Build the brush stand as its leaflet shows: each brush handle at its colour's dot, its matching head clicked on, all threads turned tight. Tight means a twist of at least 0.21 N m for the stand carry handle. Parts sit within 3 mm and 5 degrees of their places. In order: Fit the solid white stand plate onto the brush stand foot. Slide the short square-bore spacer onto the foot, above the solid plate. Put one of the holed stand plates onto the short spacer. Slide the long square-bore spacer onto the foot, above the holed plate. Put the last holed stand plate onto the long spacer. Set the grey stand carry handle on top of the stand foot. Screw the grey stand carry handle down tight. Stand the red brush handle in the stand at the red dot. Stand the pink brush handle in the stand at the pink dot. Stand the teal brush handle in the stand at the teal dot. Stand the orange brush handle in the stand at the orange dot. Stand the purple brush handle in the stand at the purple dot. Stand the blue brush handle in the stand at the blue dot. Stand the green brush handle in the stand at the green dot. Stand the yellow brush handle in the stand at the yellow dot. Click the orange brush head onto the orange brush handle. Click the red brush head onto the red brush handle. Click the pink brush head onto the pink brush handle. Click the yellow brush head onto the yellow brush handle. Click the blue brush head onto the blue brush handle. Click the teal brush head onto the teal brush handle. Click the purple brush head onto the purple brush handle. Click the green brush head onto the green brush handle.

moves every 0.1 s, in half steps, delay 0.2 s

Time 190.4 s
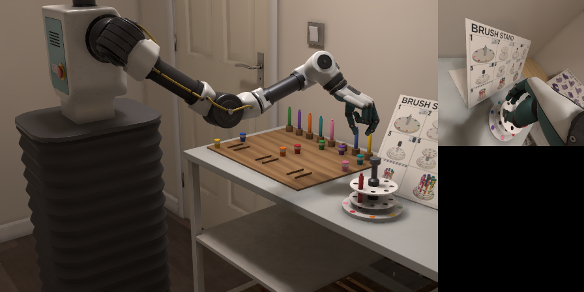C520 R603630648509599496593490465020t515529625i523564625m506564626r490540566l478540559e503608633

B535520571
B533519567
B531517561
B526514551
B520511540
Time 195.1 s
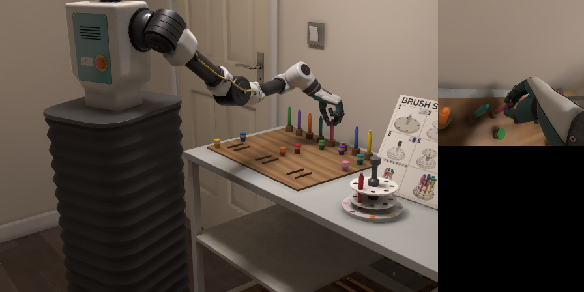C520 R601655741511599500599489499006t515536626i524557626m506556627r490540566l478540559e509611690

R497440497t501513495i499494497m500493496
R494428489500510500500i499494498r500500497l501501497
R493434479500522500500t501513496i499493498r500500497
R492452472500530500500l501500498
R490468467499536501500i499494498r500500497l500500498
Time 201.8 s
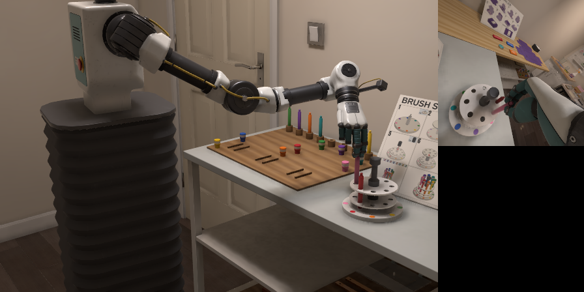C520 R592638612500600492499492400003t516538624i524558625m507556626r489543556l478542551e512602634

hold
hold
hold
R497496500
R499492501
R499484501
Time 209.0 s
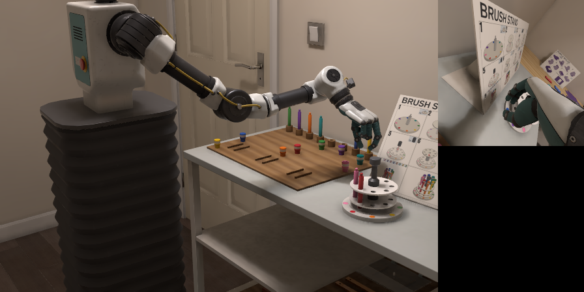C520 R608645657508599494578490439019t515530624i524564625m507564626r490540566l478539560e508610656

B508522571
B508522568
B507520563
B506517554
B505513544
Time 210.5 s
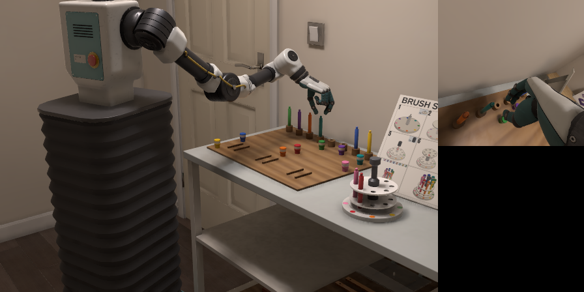C520 R592645746510599497596489473019t515530624i524564625m507564626r490540566l478539560e501610704

R497496500t500499500i500501500
R497496506500494500500t500498500i500502500m500501500
R499496513500486500500
R500496517500480500500
R500496520500476500500
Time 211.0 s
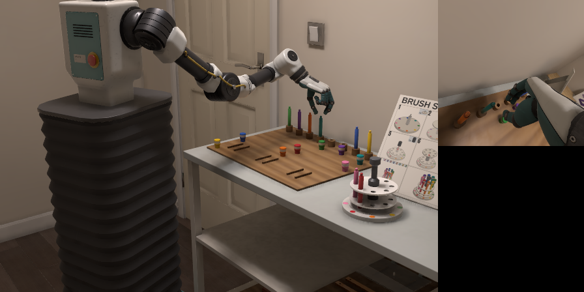C520 R592645747510599497597490476021t515529625i524565625m507565626r490540566l478539560e501610704

R501496521501474499500
R500498520501478499500
R499504513500486500500
R497510508500492500500
R497506503
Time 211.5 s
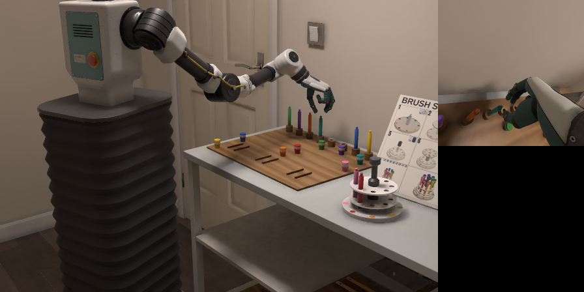C520 R593646753511599499599489496023t515528625i524566625m507565626r490540566l478539560e501611703

R497500500500498500500
hold
hold
R497512500
R497528500501500499500
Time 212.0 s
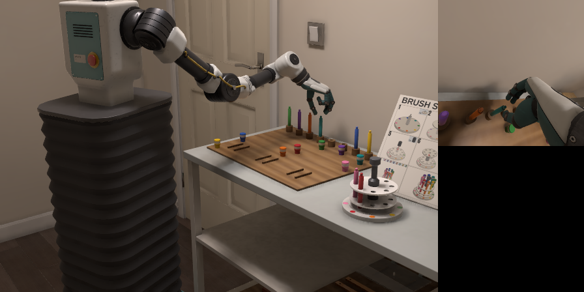C520 R593648753510599500599490499023t515528625i524566625m507565626r490540566l478539560e501611703

R497532500
R499524499
R497512497
R496502499
hold
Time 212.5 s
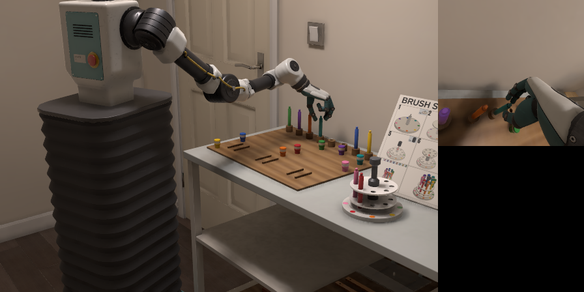C520 R593655753511599500599489499023t515528625i524566625m507565626r490540566l478539560e500611703

hold
R497496500500502500500t500506500i500495500m500494499
hold
Ri500495500m500494500
Rt500505500i500494500m500495500
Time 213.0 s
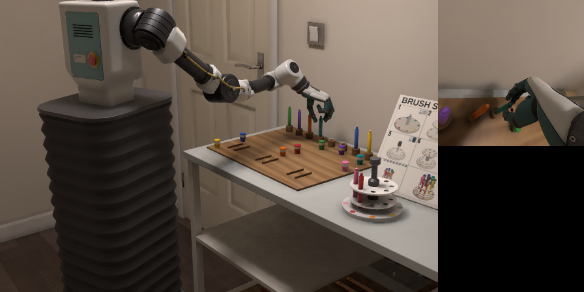C520 R593655754511599500599489499015t515532625i524562626m507561625r490540566l478539560e500611703

Rt500505500i500495500m500495500
Rt500505500i500494500m500494500
Rt500500499i500494500m499500500
R499490499t500505498i499498499m499498498
R499468499t501511496i499497498m499496497r500500498l501500498
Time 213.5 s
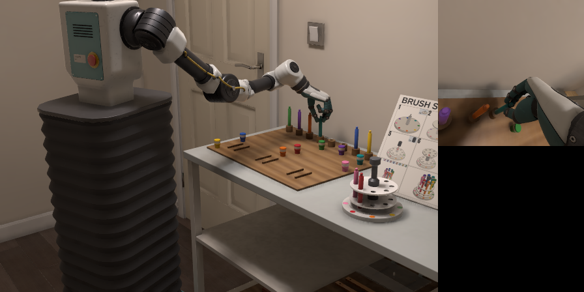C520 R593655754511599500599489499006t515535625i524556626m507556626r490540566l478539560e500611703

R496438499500498500500t501513496m500495498r500500497
R483414494500496500500t501509498m500497499l501500497
R470410490500492500500m500496499r500500497
R456444487500488500500i499495498m500495498r500500497l501500497
R452486486500488500500t501509497
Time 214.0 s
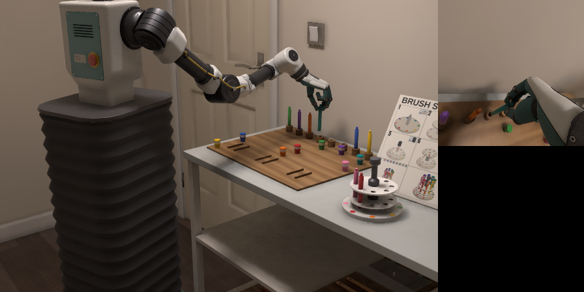C520 R590639753511599501599489502005t515537624i524557626m506556626r490540563l479539557e500613701

R467504490t501511496i499494498r500500497l500500498
R489500497500498500500m500494497l500500498
Rr500501497l500500498
Rl500501498
hold
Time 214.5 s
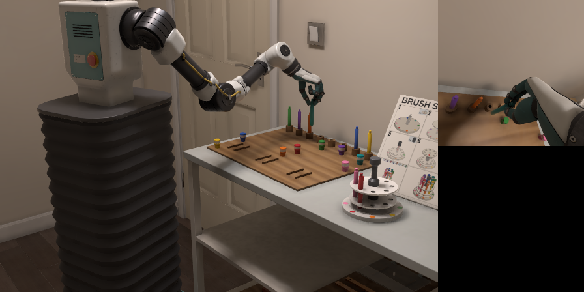C520 R584638751511599501599489507004t515537624i524556625m507556625r490540559l479539553e497618698

R496494499
Ri498495498r500501499l500501499 B499499499
B496495495
B492489488
Rr499501499l500501499 B488483482
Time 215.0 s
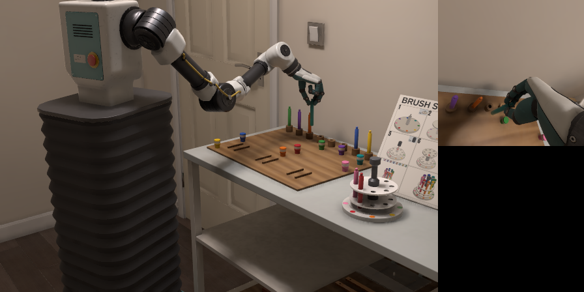C520 R584638749511599501599489507004t515537624i524556625m507556625r490542557l478541552e497618696

B483478477
B480474473
B477470469
B475467466
B474466465
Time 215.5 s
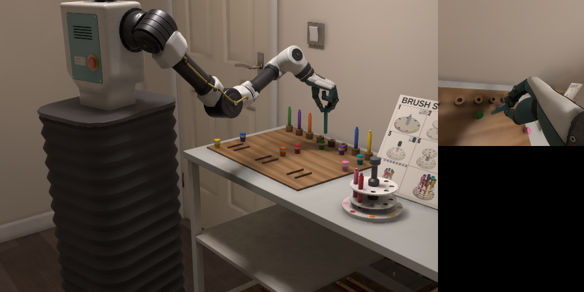C520 R594638717511599500599489497004t515537624i524556625m507556625r490542556l478542551e502618673

B473466463
B473466463
B473466464
B474468466
B477471469
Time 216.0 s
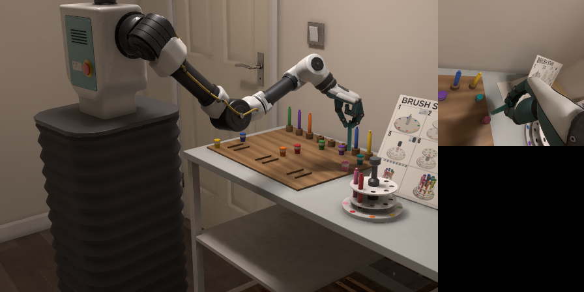C520 R603638669511599499598489483004t515537624i524556625m507556625r490542556l478542551e506618638

B481474473
B484479477
B488484483
B492489489
B496495495
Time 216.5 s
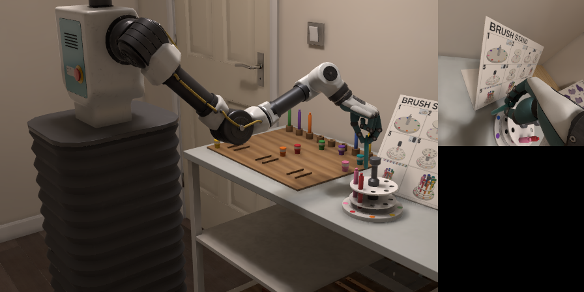C520 R605638634511599498596489474004t515537624i524556625m507556625r490542556l478542551e505617613

hold
hold
hold
hold
hold
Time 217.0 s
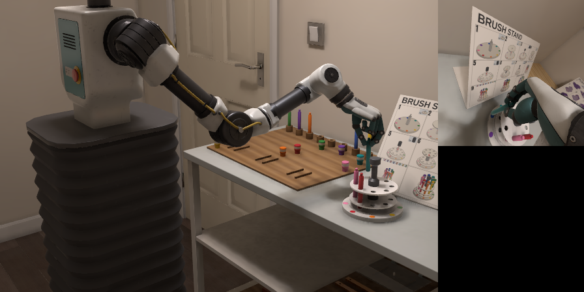C520 R605638632511599497596489473004t515537624i524556625m507556625r490542556l478542551e505617611

hold
hold
hold
R506484483500498500500
R517472460499494501500
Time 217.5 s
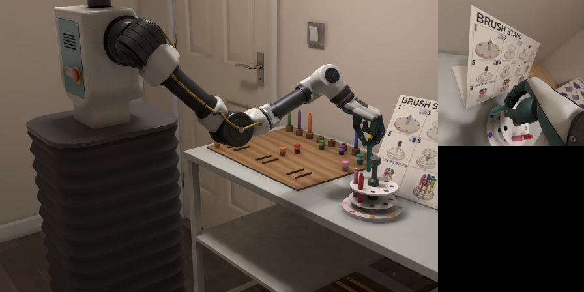C520 R605638631511599498596489473004t515537624i524556625m507556625r490542556l478542551e505618611

R530476436497490503500
R535490425499488504500
R528502438500492503500
R516508462499496501500
R504504484
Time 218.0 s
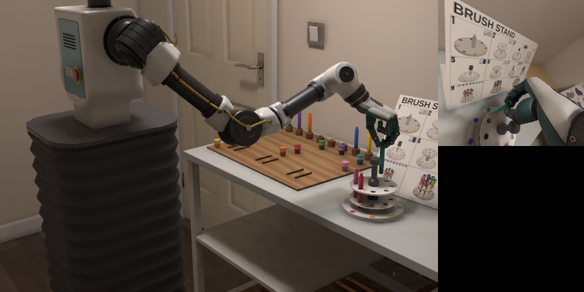C520 R613635615508600497598492481004t515537624i524556625m507556625r490542556l478542551e512614599

hold
hold
hold
hold
hold
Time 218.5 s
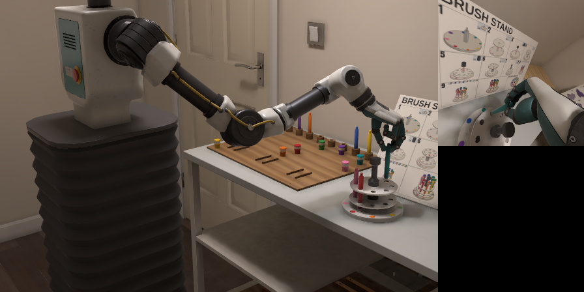C520 R614636613508600497598492481004t515537624i524556625m507556625r490542556l478542551e512614597

hold
R497496500
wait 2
R497500500500498500500
R499506499
R499508499
R497506500
R496506501
R496506501
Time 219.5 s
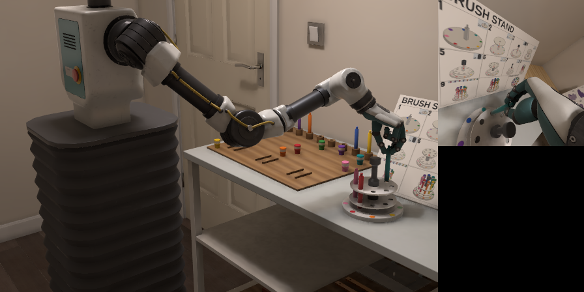C520 R614638613508600497598492482004t515537624i524556625m507556625r490542556l478542551e512614597

R497502500
hold
R497496500
hold
R497498500
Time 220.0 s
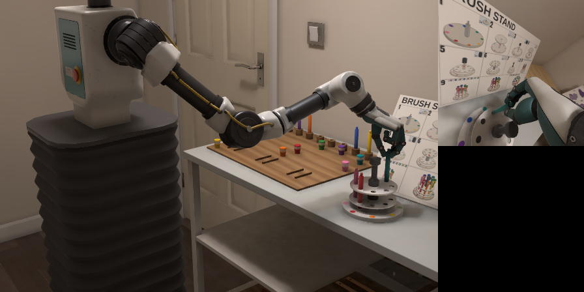C520 R614640613508600497598492482004t515537624i524556625m507556625r490542556l478542551e511615597

R497510500
R496526501
R496536501
R497538500
R497534500
R497528500
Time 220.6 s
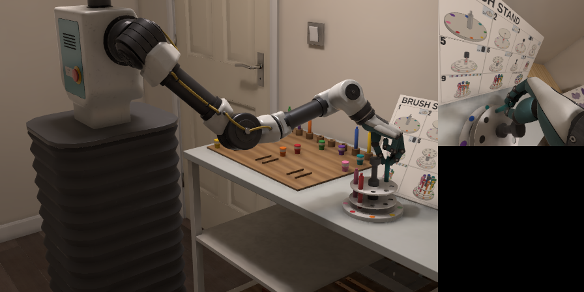C520 R614648613507600497598492482004t515537624i524556625m507556625r490542556l478542551e510616597

R497516500
hold
hold
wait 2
Rt500506498i500497499m499497498
Rt500501500i500499500m500499500
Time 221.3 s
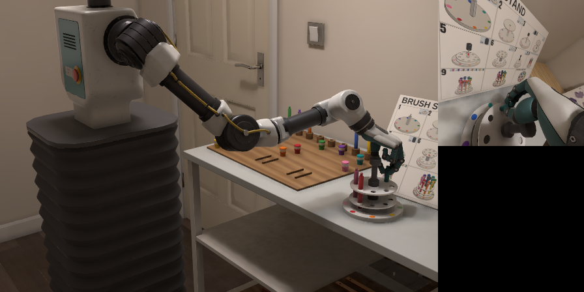C520 R614652613508600497598492482004t515537624i524556625m507556625r490542556l478542551e509617597

Rt500498500i500502500m500502500
Rt500496500i500504500m501504500
Rt500494500i500507500m500508500r500499502l500499501
R497492500t500494500i500507500m500508500r500499504l501498503
R496474501t500497500i500504500m499504500r500498507l501498506
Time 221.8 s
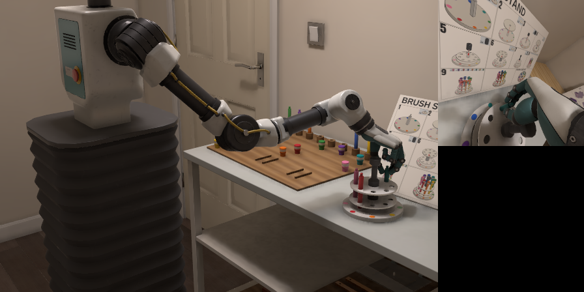C520 R614652613508600497598492482013t515532624i524560625m507560625r490542556l478542551e509617597

R496450501l501499503
R497428500r500500504l500500502
R497414500r500501503l500500502
R490420499501502499500r500500502
R483436497503502497500r500500502
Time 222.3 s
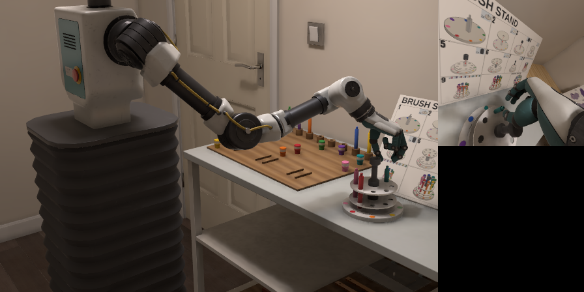C520 R614639613508600497598492482020t515529624i524564625m506564625r490541564l478540556e511615597

R486462497503500497500l500500502
Rr500500501
Rl501500501
R497498500
Rl501499501 B500501501
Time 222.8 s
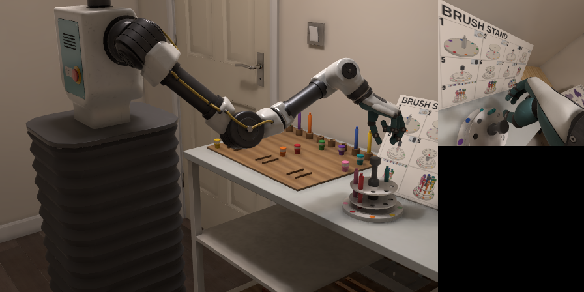C520 R612630612510600498598490482020t515529624i524564625m506564625r490540566l478540559e512614595

B504504507
B510512520
B517521535
R499496513497500500500 B523528547
B528535557
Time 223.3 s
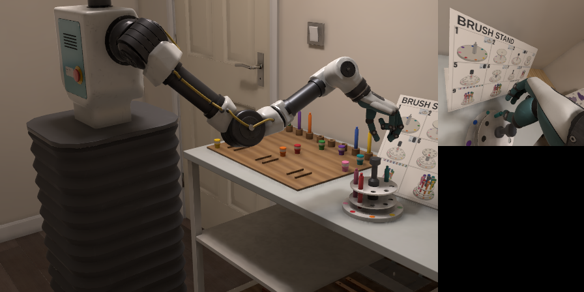C520 R612630628510600500599490487020t515529624i524564625m506564625r490540566l479539560e514614606

B531540565
B534543571
B534544572
B533543570
B530539565
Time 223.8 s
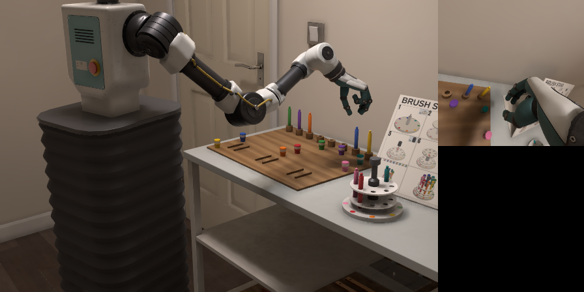C520 R606630705510600501599490512020t515529624i524564625m506564625r490540566l479539560e516614658

B527535558
B522529548
B517522537
B511513522
hold
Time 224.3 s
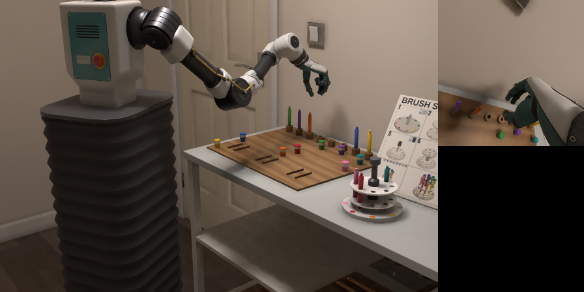C520 R586630763509600502594490532020t515529624i524564625m506564625r490540566l479539560e508614697

hold
hold
hold
hold
hold
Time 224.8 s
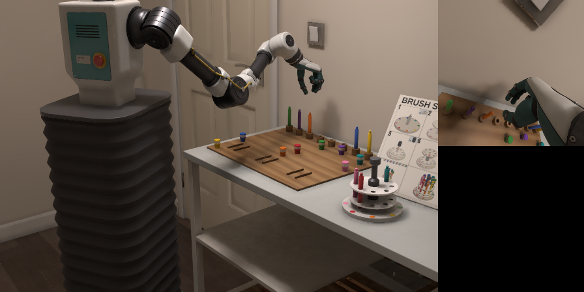C520 R585630765509600503594490533020t515529624i524564625m506564625r490540566l479539560e507614700

hold
hold
hold
hold
R499516499t500499500i500501500m500502500
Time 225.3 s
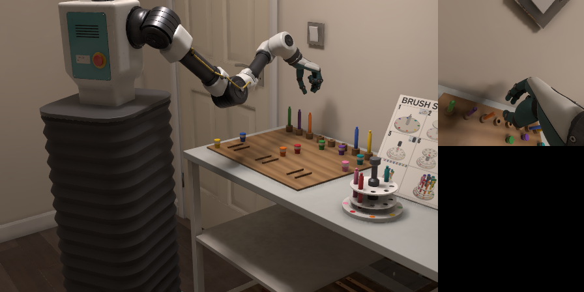C520 R584630766509600503594490533020t515529624i524564625m506564625r490540566l479539560e507614701

R500538497501500499500
R500558497
R499562499t500499500
R496552499
R496536499
